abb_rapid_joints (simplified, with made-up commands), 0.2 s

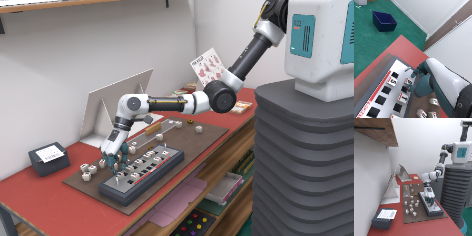R joints 34 6 67 27 -71 -38, 599 -219 84, -1 -1 -100, 82 57 -1, 10, tips 15 30 124, 15 65 125, 6 45 63, -10 42 56, -22 41 51. Torso joints 444. Base. Camera 656 676 637, -27 -88 -40, -94 33 -7
MoveAbsJ [33.5,5.8,67.0,26.7,-71.4,-38.4], v10, fine, tool0;
g_MoveTo 10.4;
Set_thumb [15.0,29.7,123.5];
Set_index [15.4,65.0,124.8];
Set_middle [6.1,45.3,63.2];
Set_ring [-9.8,41.7,56.4];
Set_little [-21.8,41.1,51.0];
Set_torso [443.7];
Set_base [0.0,0.0,0.0];

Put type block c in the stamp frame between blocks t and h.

MoveAbsJ [33.8,6.0,70.7,26.4,-75.0,-36.6], v150, fine, tool0;
g_MoveTo 13.3;
Set_thumb [15.0,26.8,124.5];
Set_index [15.4,65.2,124.8];
Set_middle [6.1,44.3,69.2];
Set_ring [-9.8,40.6,62.4];
Set_little [-20.8,39.1,56.0];
Set_base [-0.1,0.1,0.0];
